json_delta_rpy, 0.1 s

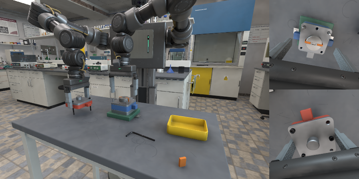R 459 -197 58, 0 0 -100, 98 -17 -1, 92. L 413 16 115, 0 0 -100, -17 -98 0, 110. Camera 987 234 267, -94 -27 -23, -27 96 0

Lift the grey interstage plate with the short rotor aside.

{"right": {"position": {"x": -0.2, "y": 0.4, "z": -7.8}, "grip": 0.74}, "left": {"position": {"x": 0.7, "y": 0.2, "z": -9.1}}}
